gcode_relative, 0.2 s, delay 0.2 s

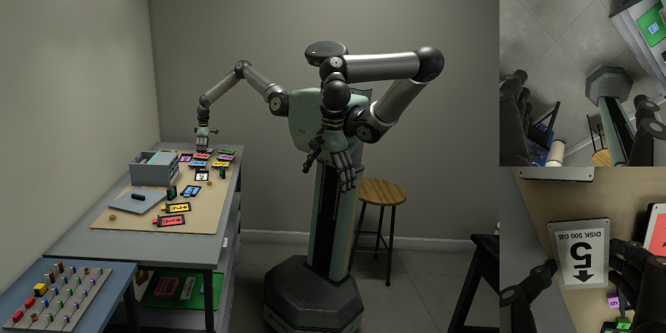R 192 -759 40, 0 0 -100, 78 63 0, 63, tips 0 -41 145, 23 39 147, 0 39 147, -23 39 147. L 495 341 330, 0 0 -100, 0 -100 0, 126, tips 0 76 145, 23 -74 147, 0 -74 147, -23 -74 147. Base. Camera 1235 843 718, -61 -69 -39, -75 66 2

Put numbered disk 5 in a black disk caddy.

T1 G91 G1 X0.4 Y-0.4 Z19.3 A0.2 B0.1 C2.0 S45.8
T1 M100 (thumb) 0.0 1.2 0.1
T1 M100 (index) 0.0 -3.6 0.0
T1 M100 (middle) 0.0 -3.6 0.0
T1 M100 (ring) 0.0 -3.6 0.0
